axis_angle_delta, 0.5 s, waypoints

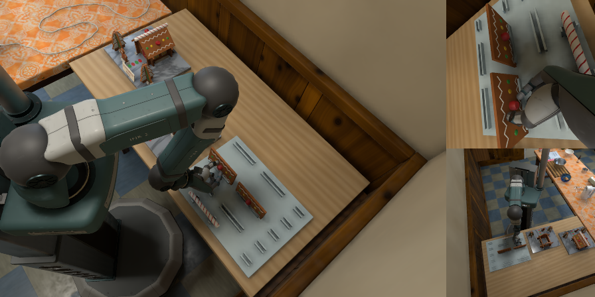R 420 148 54, 61 73 -30, 31 -57 -76, 17, tips 15 24 125, 15 69 125, 6 43 74. Base. Camera 340 -249 998, 10 45 -89, 100 -5 8

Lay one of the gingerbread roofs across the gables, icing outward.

position: 0.0 0.0 0.0; gripper: 0.4; thumb: 0.0 1.0 0.0; index: 0.0 -0.8 0.0; middle: 0.0 0.0 0.0
base: 0.0 0.0 0.0
